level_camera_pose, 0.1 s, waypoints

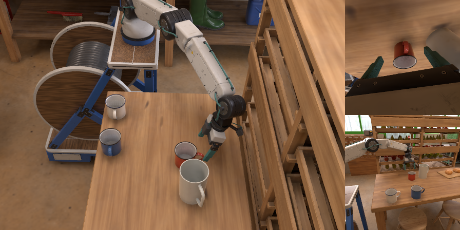R 155 1147 924, -34 94 -3, 10 0 -100, 110. Camera 2012, 2 73 69, 100 -3 0
R539787481466594497510500400110

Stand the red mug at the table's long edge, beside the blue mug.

R539789481466594497509500400110
